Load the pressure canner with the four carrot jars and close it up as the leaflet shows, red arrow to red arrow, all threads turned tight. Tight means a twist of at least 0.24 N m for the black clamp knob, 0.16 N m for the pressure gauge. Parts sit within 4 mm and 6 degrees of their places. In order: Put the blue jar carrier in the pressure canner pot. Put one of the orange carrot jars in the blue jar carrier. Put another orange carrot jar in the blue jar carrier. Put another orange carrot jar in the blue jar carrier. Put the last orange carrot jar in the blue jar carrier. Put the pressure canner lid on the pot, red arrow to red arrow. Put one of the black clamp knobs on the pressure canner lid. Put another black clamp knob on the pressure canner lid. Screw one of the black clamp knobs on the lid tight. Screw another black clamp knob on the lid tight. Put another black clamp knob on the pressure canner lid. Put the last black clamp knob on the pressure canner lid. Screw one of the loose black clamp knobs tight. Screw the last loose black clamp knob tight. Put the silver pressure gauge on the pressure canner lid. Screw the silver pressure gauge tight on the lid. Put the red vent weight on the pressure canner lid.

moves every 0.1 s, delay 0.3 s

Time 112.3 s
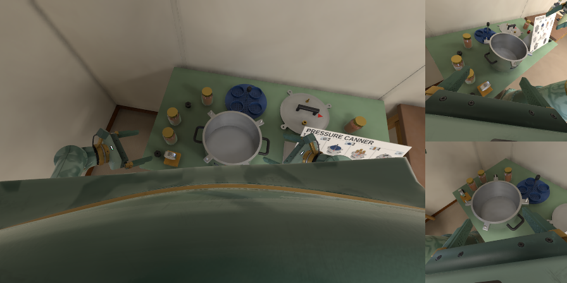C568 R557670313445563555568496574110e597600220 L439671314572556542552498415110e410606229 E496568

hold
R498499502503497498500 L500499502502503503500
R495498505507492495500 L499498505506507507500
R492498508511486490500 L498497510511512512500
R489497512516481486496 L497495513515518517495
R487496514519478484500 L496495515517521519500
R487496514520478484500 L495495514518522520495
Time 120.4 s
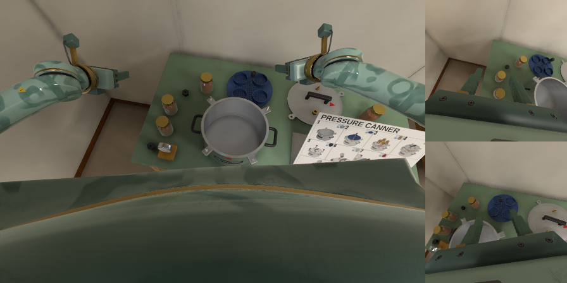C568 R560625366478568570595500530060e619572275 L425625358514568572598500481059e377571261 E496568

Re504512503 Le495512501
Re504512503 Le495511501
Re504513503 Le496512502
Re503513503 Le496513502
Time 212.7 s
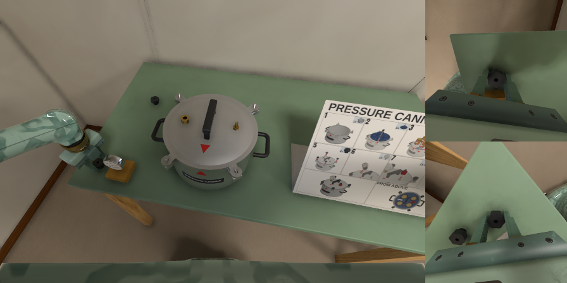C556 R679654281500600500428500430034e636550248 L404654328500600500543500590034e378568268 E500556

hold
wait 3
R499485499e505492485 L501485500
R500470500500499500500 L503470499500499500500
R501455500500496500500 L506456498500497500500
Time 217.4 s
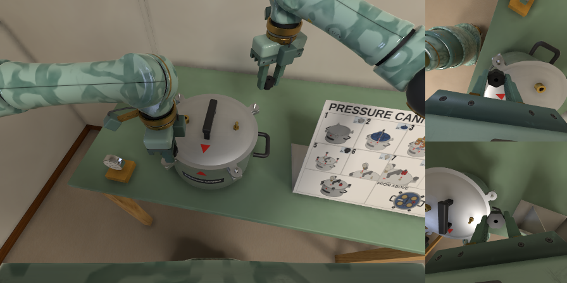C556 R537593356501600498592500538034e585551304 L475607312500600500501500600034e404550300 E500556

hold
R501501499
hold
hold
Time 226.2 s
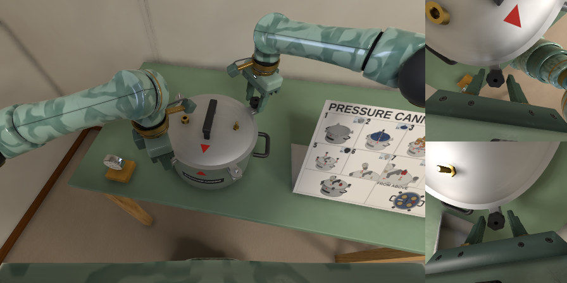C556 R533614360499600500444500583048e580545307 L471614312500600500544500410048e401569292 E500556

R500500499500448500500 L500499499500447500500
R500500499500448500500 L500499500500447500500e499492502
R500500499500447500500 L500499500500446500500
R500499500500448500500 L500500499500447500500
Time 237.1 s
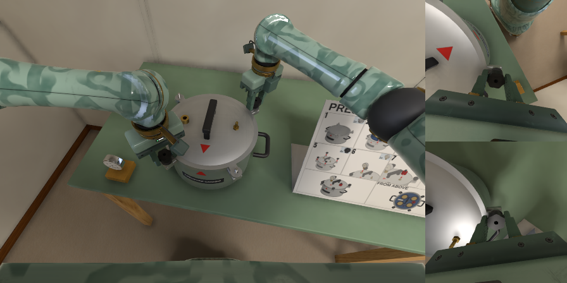C556 R533614360499600500580500560034e578563303 L471614312500600500416500445035e401543299 E500556

R500499499500552500500 L500499499500553499500
R499499499500552500500 L500499499500553500500e498512497
R499499499500552500500 L501499499500553500500
R499499499499553500500 L501499499500554499500
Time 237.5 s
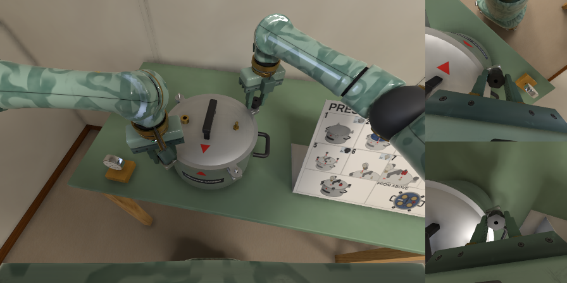C556 R533614360499600500597501522034e579562303 L470614312500600500401500484035e400545299 E500556

R499499499499553500500 L501499499500555499500
R499499499500552500500 L501499499500554500500
R499499499500552500500 L501499499500553499500
R499499499500553500500 L502499499500554499500
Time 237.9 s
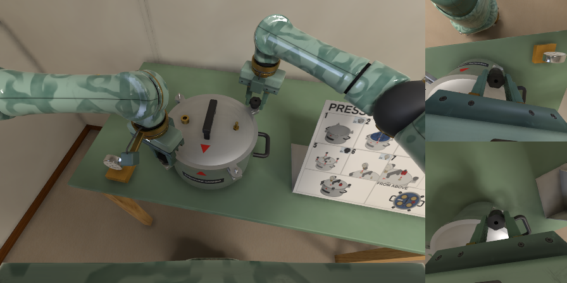C556 R533615360500600500585500447034e579560304 L470614312500600500420500560035e400550298 E500556

R499499499500553500500 L502499499500554500500
R499499499500553500500 L502499498500554499500e500512497
R499498499500553500500 L502499498500553499500
R499498499499552500500e499489503 L502499498500553500500
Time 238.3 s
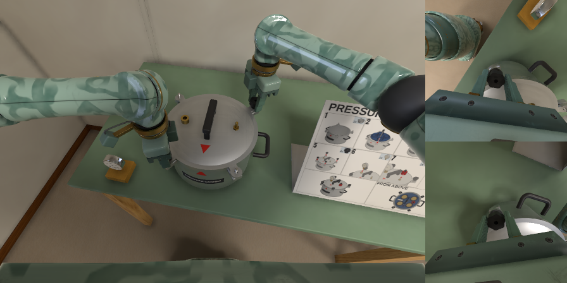C556 R533615360499600500522500403034e580557304 L470614312500600500487500599035e399553297 E500556

R499498499499553500500 L502499498500554500500
R499498499500553500500 L501499498500555499500
R499498500500552500500 L501499497500554499500
R499498500500552500500 L501499497500553500500e502512496
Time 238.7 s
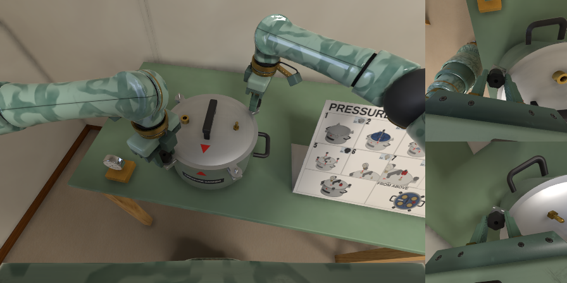C556 R533614360500600500447500415034e581554305 L470614312500600500562500579035e400557296 E500556

R500498500500553500500 L501499497500554500500
R500498500500553500500 L501499497500554500500
R500498500500553500500 L501499497499554500500
R500498500500553500500 L500499497499554500500
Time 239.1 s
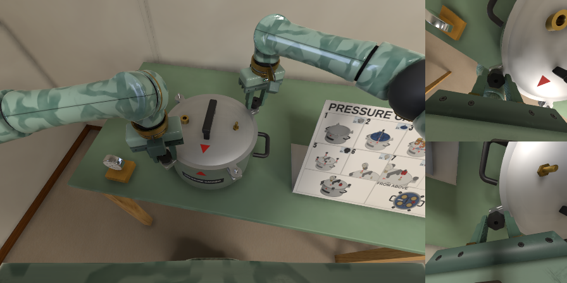C556 R533615360500600500403500478034e580551306 L470614313500600501600500510035e400562294 E500556

R500498500500552500500 L500499497500553500500e502513496
R499498500500552500500 L500499497500554500500
R500498500500553500500 L500499497500554500500
R500498500500553499500 L500499498500554500500
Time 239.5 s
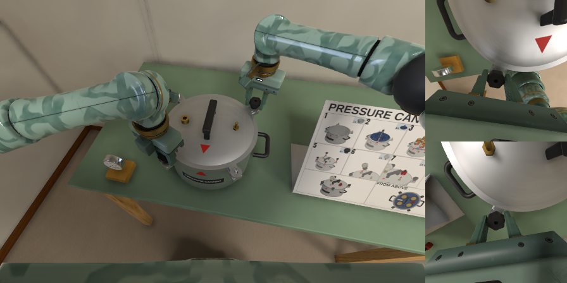C556 R533615360499600500416500554034e580548306 L471615313500600501576500435035e401566293 E500556

R500498500500552499500e497487502 L500499498500553500500e504513495
R500498500500541499500 L500499498500541500500
R500498500500520500500 L500499498500521500500
R499498500500505500500
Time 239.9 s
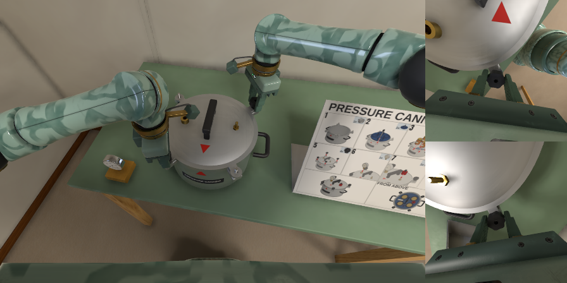C556 R533615360499600500479500598034e580545307 L471614312500600501506501400035e402571291 E500556

hold
hold
R500499499
hold
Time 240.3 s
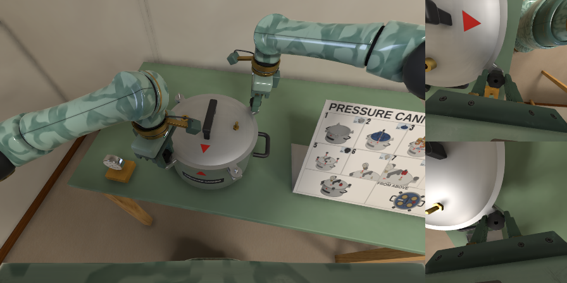C556 R533615360500600500516500599034e580542307 L471614312500600500468500405035e403574290 E500556

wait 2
R500499499500500500514 L500498498500500500513
hold
L499499499
hold
R500500500
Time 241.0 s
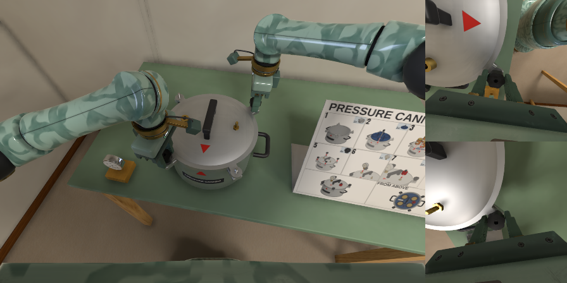C556 R533615360499600500516500599049e580542307 L471614312500600500468500405046e403574290 E500556

hold
R500499500500491500500 L500500499500491500500
R500499500500471500500 L500500499500471500500
R500499500500455500500 L500500500500454500500
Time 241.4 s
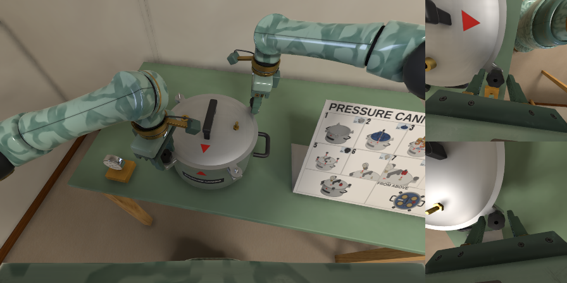C556 R533615360500600500516500599048e580542307 L470614312500600500468500405048e403574290 E500556

R500499499500448500500 L501500500500447500500
R500500499500447500500 L501499500500446500500e498491504
R500500499500448500500 L500499500500447500500
R500500500500447500500 L500500499500446500500
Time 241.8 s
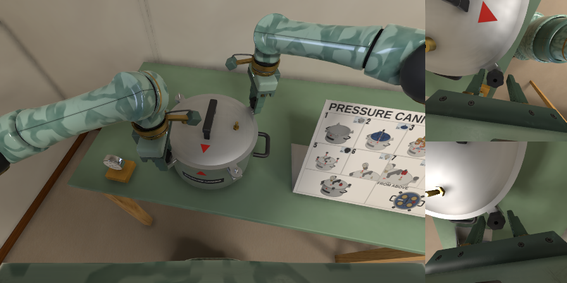C556 R533614360500600500479500598048e580544307 L470614312500600500505500400048e402571291 E500556

R500499500500447501500 L500499500500446500500
R500499500500448501500 L500499500500447500500
R500499499501448500500 L500499499500447500500
R499500499501447500500 L499499499500447500500e498492502
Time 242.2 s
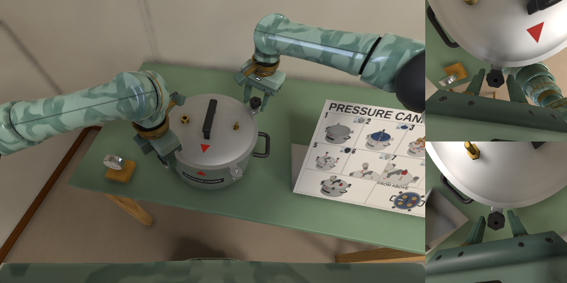C556 R533614360500600500416500554048e580548306 L471614312500600500576500435048e401566293 E500556

R500500499500447500500 L499499499500446500500
R500500500500447500500 L500500500500446500500
R500500500500447500500 L501500500500446500500
R500499499500448500500e499503499 L500499499500447500500
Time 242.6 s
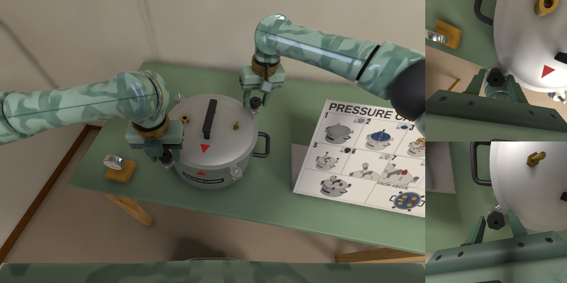C556 R533614360499600500402499478048e581551306 L470614312500600500600500508048e400562295 E500556

R500499499500448500500 L500499499500447500500
R500499499501447500500 L500500499500446500500e500493502
R500500500501448500500 L500500500500447500500
R500500500500447500500 L500499500500447500500
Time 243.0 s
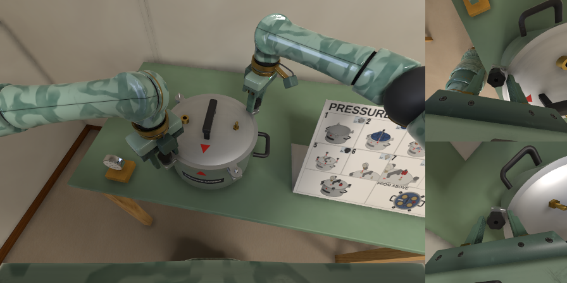C556 R533614360499600500446499416048e580554305 L471614312500600500564500577048e400557296 E500556

R500500500500447500500 L500499500500446500500
R500499499500447500500 L500499499500446499500
R500500499500448500500 L500499499500447499500
R500499500501447500500 L500499499499447500500
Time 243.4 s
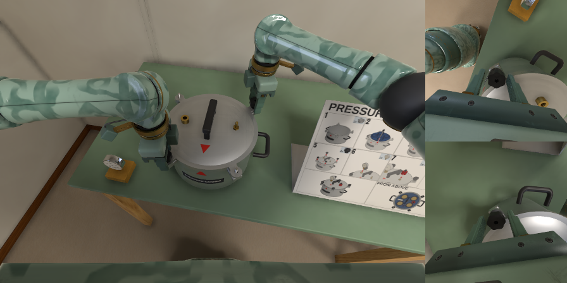C556 R533615360499600500522500402048e580557305 L470614312500600501489499599048e400554297 E500556

R500499500501448500500 L500500500499447500500e501494502
R500500499500448500500 L501500500500447500500
R500500499500448500500 L500500499500447500500
R500499500500448500500 L500499499500447500500
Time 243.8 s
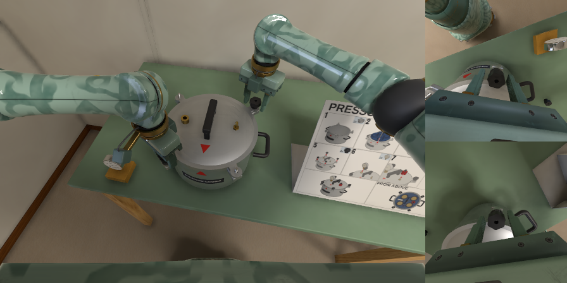C556 R533614360500600500585500447048e579560304 L471614312500600500421500561048e400549298 E500556

R500500499500447500500 L500499499500446500500
R500500499500455501500 L500499500500455500500
R500499500500476501500 L500499500500476499500
R500499500500493500500
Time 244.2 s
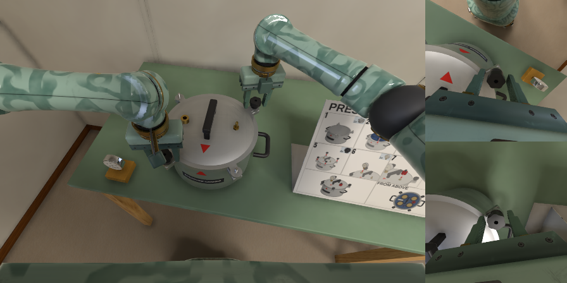C556 R533614360500600500598500522048e578562303 L471614312500600500401500486048e400545299 E500556

L500500499500499500500
R500500499500500500482 L500500500500500500482
L500499500
hold
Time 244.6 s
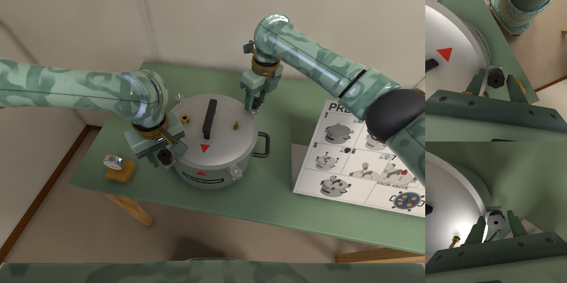C556 R533614360499600500580501560048e578563303 L471614312501600500415501447048e400543299 E500556

hold
R499499499500508500500 L500499500500508500495
R499499499500528500494 L500499500500529500500
R499499499500546500500 L500499500500546500500e499511498
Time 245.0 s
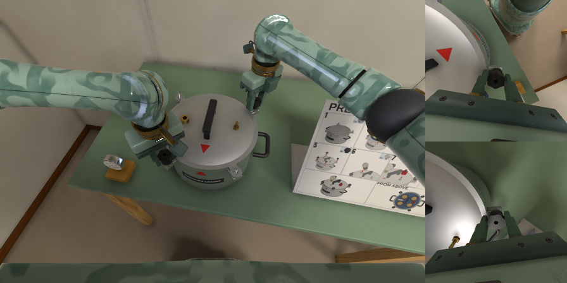C556 R533614360499600500580501560035e578563303 L471614312501600500415500447035e400543299 E500556

R499499499500552500500 L500499500501553500500
R499499499500553500500 L500499500501555500500
R500499499500553500500e502491503 L501499500501555500500
R500499499500553500500 L501499500500554500500
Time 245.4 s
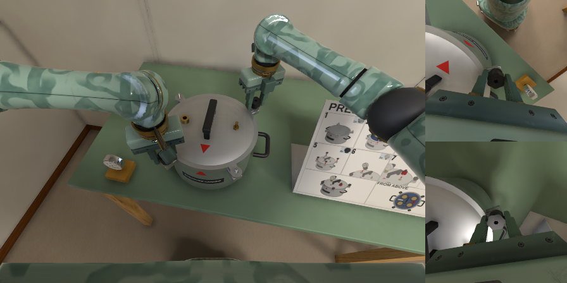C556 R533614360499600500596501526035e578562303 L470614312500600500402500481035e400545299 E500556

R500499499500553499500 L501499500500553500500
R499499499499553500500 L501499500500554500500
R499499499499553500500 L501499499501555500500
R499499499500552500500 L502499499501554499500e500512497
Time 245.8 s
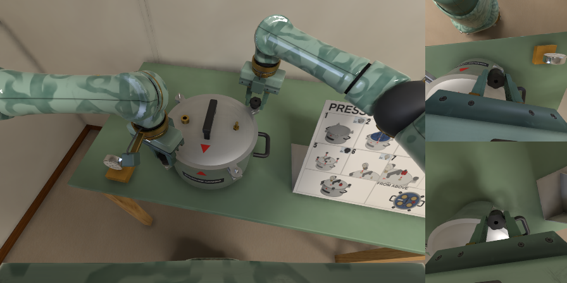C556 R534615360499600500587501450035e580560304 L470615312500600500418500558034e400549298 E500556

R500499499500552500500 L502499499500554500500
R500499499499553500500 L502499499500554500500
R500499499499553500500 L502499498500554499500
R500499499499553500500 L502499498500554499500
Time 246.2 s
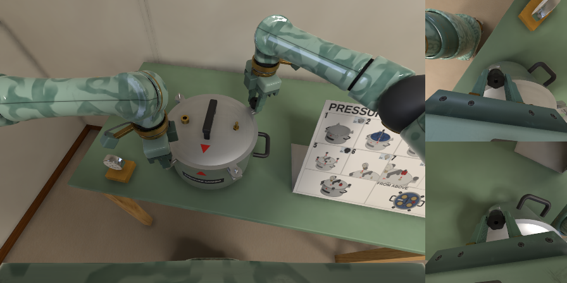C556 R533615360499600500526501404035e580557304 L470615312500600500484500599034e399553297 E500556

R500499499499552500500 L502499498500554500500e501512497
R500499499499553500500 L502499498500554500500
R500499499500553500500 L502499497500554500500
R500499499500553500500e500490502 L501499497500555499500
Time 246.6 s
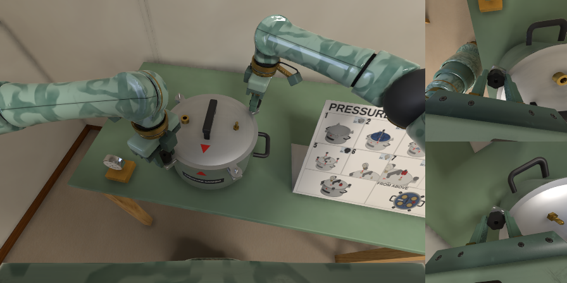C556 R533615360500600500450500414035e581555305 L470615313500600500560500580034e400557296 E500556

R500498499500553500500 L501499497499555499500
R500498499500553500500 L501499497499554500500
R500498499500553500500 L501499497500554500500e502512497
R500498499500552500500 L500499497500554500500
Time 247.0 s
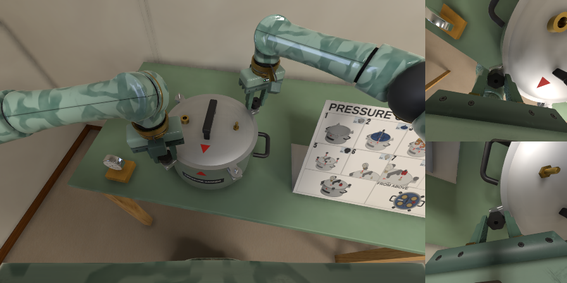C556 R533615360500600500403500475035e581551305 L470615313500600501599500512034e400562294 E500556

R500498499500553500500 L500499497500555500500
R500498499500553500500 L500499497500555500500
R500498499500553500500 L500499497500554500500e503513495
R499498500500553500500 L500498498500554500500
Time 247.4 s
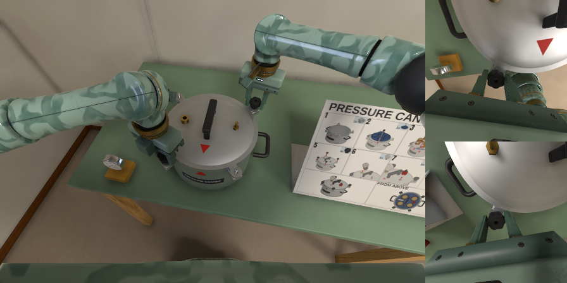C556 R533614360500600500413500550035e581548306 L471614312500600500578500438034e401566293 E500556

R499498500500553500500 L500498498500554500500
R500498500500545500500e497488502 L500498498500546500500
R500498500500525500500 L500498498500526500500
hold
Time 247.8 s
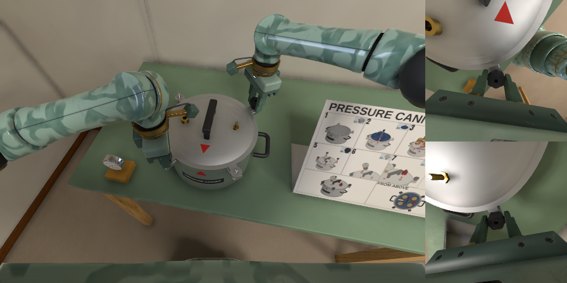C556 R533615360500600500475500597035e580545306 L471614312500600500510500400034e402571291 E500556

hold
R500499499500500500500
hold
hold
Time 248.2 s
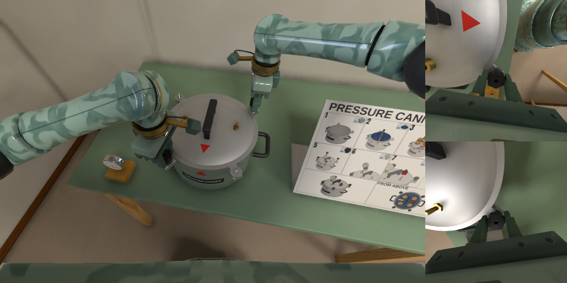C556 R533615360499600500517500599035e580541307 L471614312500600500467500406034e403573290 E500556

hold
R500499499500499500513 L500498498500500500514
hold
R500499499500500500500
L500500500
R499500500500499500500 L500501500
R499500500500486500500 L500501500500486500500
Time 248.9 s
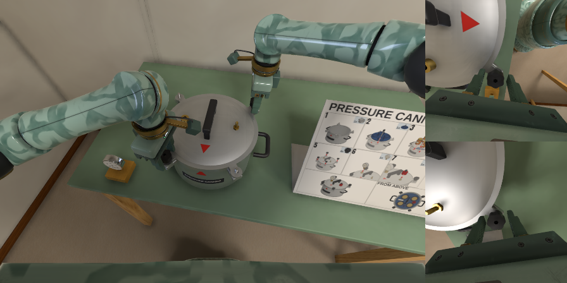C556 R534614360499600500516500599048e580542307 L471614312500600500467500406048e403573291 E500556

R500499500500465500500 L500500499500464500500
R501499499500452500500 L500499500500451500500
R500500499500448500500 L500499499500447500500
R500500500500447500500 L500500499500447500500e497491503
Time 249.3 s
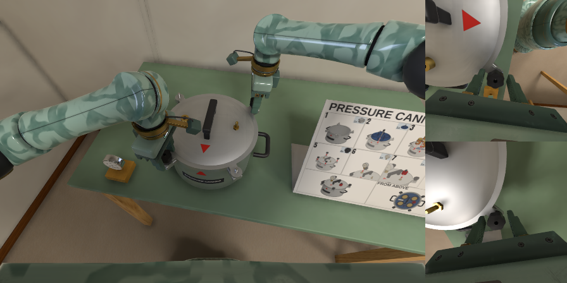C556 R533615360499600500509500600048e580542307 L471614312500600500475500403048e402573291 E500556

R500499500500447500500 L500500499500447500500
R500499499500448500500 L500499500500446500500
R500500499500448500500 L500499500500446500500
R500500500500447500500 L500499500500447500500
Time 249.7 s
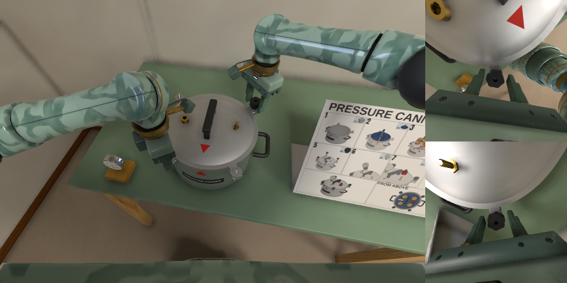C556 R533615360499600500438500578048e580546307 L471614312500600500548500413048e401568292 E500556

R500500500500447500500 L500499499500447500500e498493502
R500499500500447500500 L500499499500446500500
R500499499500448500500 L500500499500447500500
R500499499500447500500 L500500500500446500500
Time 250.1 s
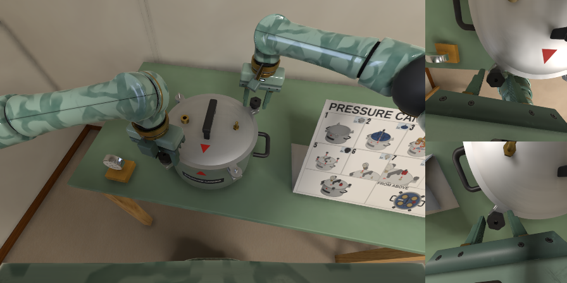C556 R533614360500600500401500512048e580550306 L471614312500600500596500473048e400563294 E500556

R500500499500448500500 L500499500500446500500
R499500500500447501500e500504499 L500499500500446500500
R499500499500447501500 L500499499500447500500
R500499499501447500500 L500499499500446500500
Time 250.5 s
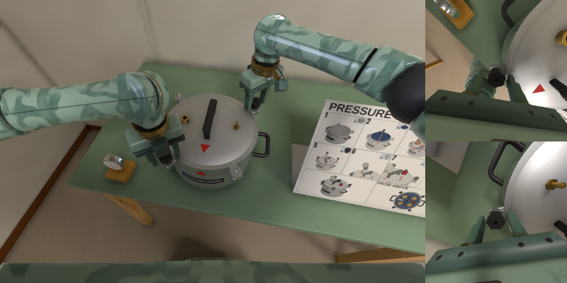C556 R533614360500600500421500438048e580553305 L471614312500600500586500551048e400559295 E500556

R501499500501448500500 L500499499500447500500e499494501
R500500500500448500500 L500500499499447499500
R500500499500448500500 L500500500500447499500
R500499500501448500500 L500500500500447500500
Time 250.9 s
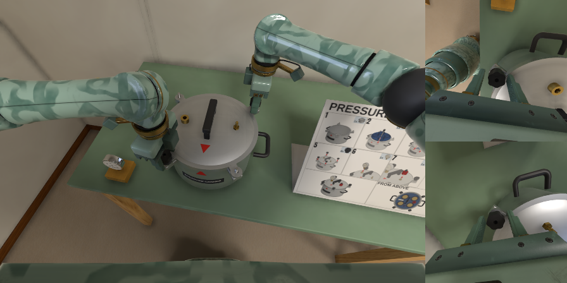C556 R533614360499600500489500401048e580555305 L471614312500600501523499597048e400554297 E500556

R501500500501447500500 L501499499499446500500
R500500499500447500500 L500499499499446500500
R500499499500447500500 L500499500500446500500
R499500499500448500500 L500499500500447500500
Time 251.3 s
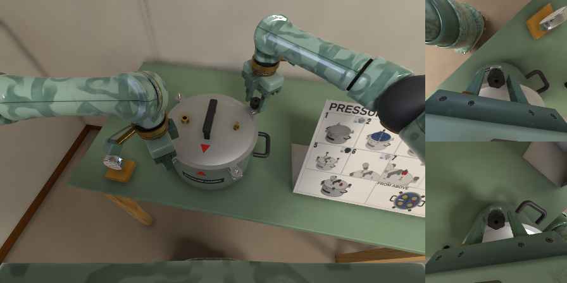C556 R533614360500600500562500421048e580558304 L471615312500600501447500585048e400551297 E500556

R500500500500447500500 L500499499500447500500
R500499500500447500500 L500500499500447500500e501494501
R500499499500448500500 L500500500500447500500
R500499499500461501500 L500500500500460500500
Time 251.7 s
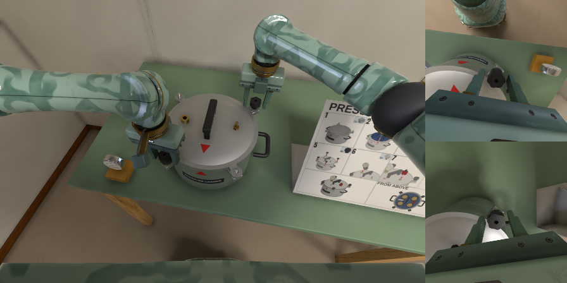C556 R533615360500600500599500488048e579561304 L471614312500600500402500520048e400546299 E500556

R500500500500483500500 L500499500500482500500
R500500500501496500500
R500500499501500500460 L500499499500500500460
R500499499500500500460 L500499499500500500460
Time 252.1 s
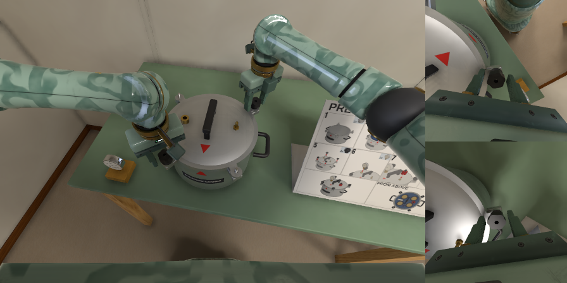C556 R533615360500600500583501556048e578563303 L471615312500600500413500451048e401544299 E500556

R500499500500500500463 L500500499500500500460
hold
hold
L500499500
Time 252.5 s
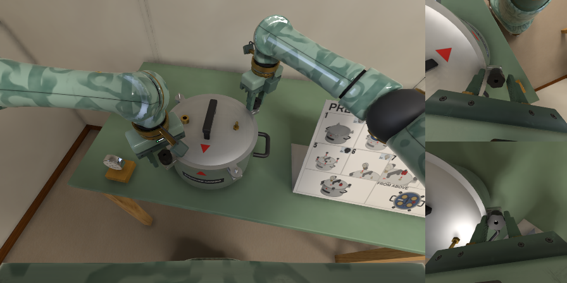C556 R533615360500600500580500559034e578563303 L471614312500600500415500447048e401543299 E500556

L500499500500500500465
hold
hold
R499499499500513500500 L500499500500514500500
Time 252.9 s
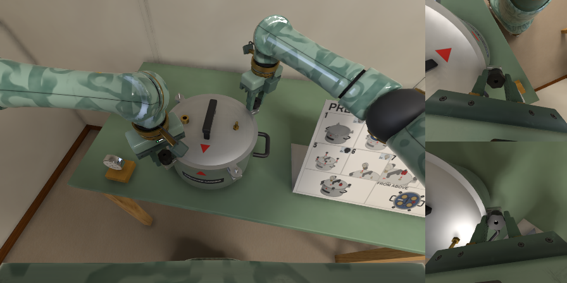C556 R533615360500600500580500559034e578563303 L471615312500600500415500447034e401543299 E500556

R499499499500533500500 L500499500500535500500
R499499499500546500500 L500499500500548500500
R499499499500551500500 L500499500500552500500
R499499499500551500500 L500499500500552500500
R499499499500551500500 L501499500500553500500
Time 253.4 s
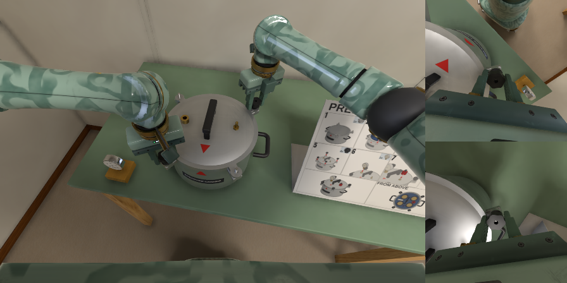C556 R533615360500600500595500532034e578563303 L470615312500600500403500478034e401544299 E500556

R499499499500551500500e503491502 L501499500500553500500e499512498
R499499499500551500500 L501499500500553500500
R499499499500551500500 L501499500500553500500
R499499499500551500500 L502499499500554500500
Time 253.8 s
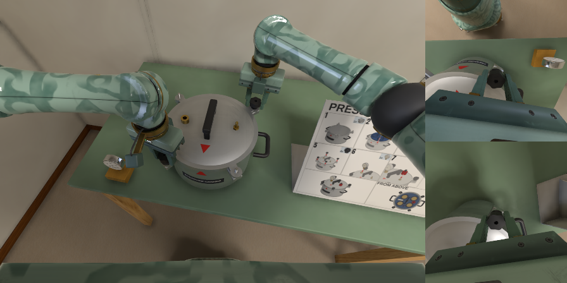C556 R534615360500600500591500459034e579561304 L470615312500600500414500551034e400548298 E500556

R499499499500551500500 L502499499500554500500
R499499499500550500500 L502499499500552500500
R499499499500551500500 L502499499500553499500
R499499499500551500500 L502499498500553499500
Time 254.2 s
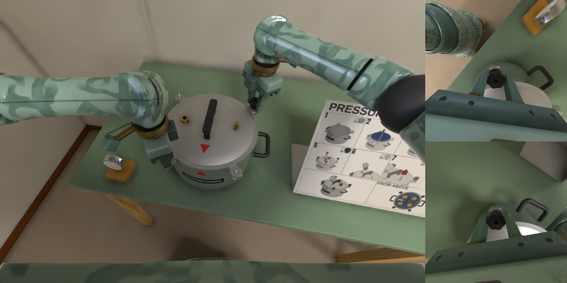C556 R534615360500600500539500408034e580558304 L470615312500600500475500597034e400552297 E500556

R499499500500551500500 L502499498500553500500e501512497
R499498500500550500500 L502499498500553500500
R499498500500537500500 L502499498500553500500
R499498500500517500500 L502499497500552500500
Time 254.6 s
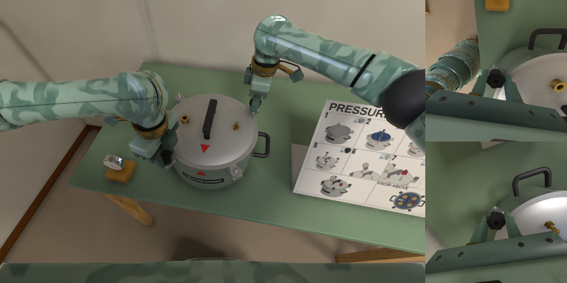C556 R533615360500600500465500406034e580555305 L470615312500600500550500586034e399555296 E500556

L501499497500553500500
R499498500500501500500 L501499497500553500500
L501499497500553500500e502512497
L501499497500553500500
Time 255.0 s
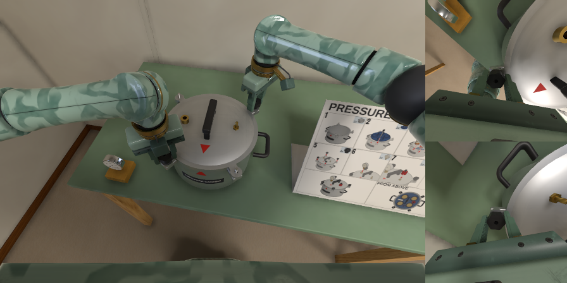C556 R533615360500600500430500429034e580554305 L470615313500600501596500527034e400560295 E500556

L500499497500553500500
L500499497500554500500
R499498500500508500500 L500498497500548500500e502511496
R499498500500521500500 L500498497500539500500
